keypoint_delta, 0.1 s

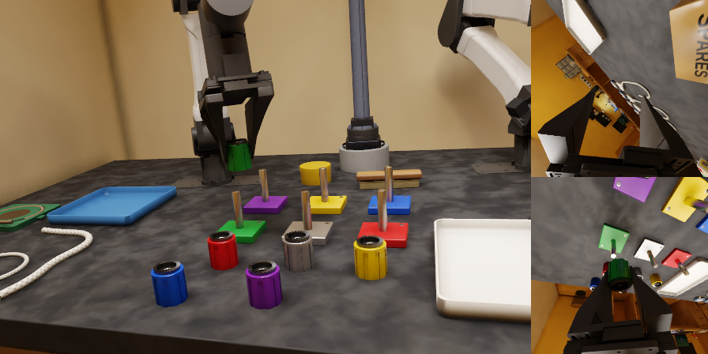R -52 129 654, 6 96 -26, 97 0 24, 34. L 423 146 633, -25 55 -79, 81 57 15, 75. Camera 248, -3 25 97, 99 10 0

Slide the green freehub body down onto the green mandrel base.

R492507502505501503497501501
